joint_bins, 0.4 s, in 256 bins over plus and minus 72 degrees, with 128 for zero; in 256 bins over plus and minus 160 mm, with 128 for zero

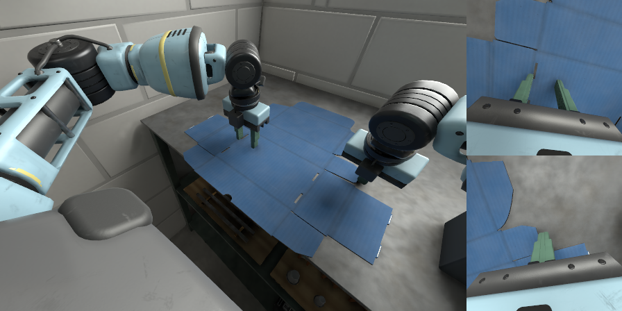R joints 141 11 -107 87 85 -77 89, 601 -32 15, 36 -9 -93, -23 -97 0, 0. L joints 135 50 -97 103 91 -85 46, 554 261 16, 15 -1 -99, -11 -99 0, 44. Torso joints 298. Base. Head 37 44. Camera 210 48 342, 57 43 -70, 61 -80 0

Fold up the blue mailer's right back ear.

131 125 132 124 131 124 125 0 128 128 128 128 128 128 128 102 128 128 128 128 128 128
